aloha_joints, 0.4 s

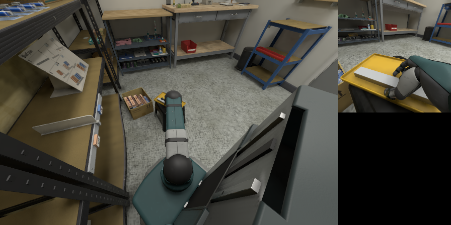R joints 45 76 69 -17 51, 620 -501 289, 61 6 -79, 12 -99 2, 28, tips 15 17 124, 15 76 125, 7 44 74. Torso joints 179. Base. Head -46 49. Camera -6 116 1129, 46 -48 -75, -72 -69 0
[0.778, 1.322, 1.207, -0.291, 0.899, 0.29, 0.015, 0.017, 0.124, 0.015, 0.076, 0.125, 0.007, 0.044, 0.074, 0.179, 0.000, 0.000, 0.000, -0.808, 0.849]

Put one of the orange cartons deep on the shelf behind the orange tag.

[0.772, 1.247, 1.274, -0.283, 0.890, 0.28, 0.015, 0.018, 0.124, 0.015, 0.077, 0.125, 0.007, 0.044, 0.074, 0.179, 0.000, 0.000, -0.001, -0.806, 0.849]
